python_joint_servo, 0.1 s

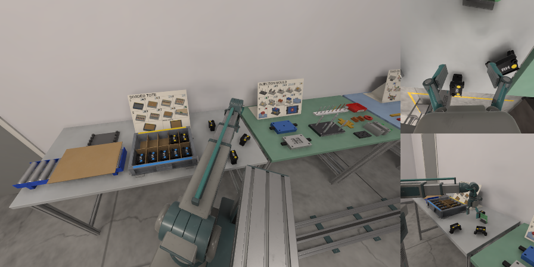R joints 93 92 99 98 0 -93 -42, 18 -655 96, 1 0 -100, -77 -64 -1, 84. Torso joints 656. Base. Camera -19 93 799, 23 -67 -70, -95 -32 0
arm.servo_j([1.622, 1.613, 0.099, 0.098, 0.005, -1.615, -0.739])
arm.gripper.move(0.084)
torso.move(0.656)
base.move(0.000, 0.000, 0.000)

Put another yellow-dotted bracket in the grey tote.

arm.servo_j([1.717, 1.609, 0.115, 0.114, -0.003, -1.608, -1.171])
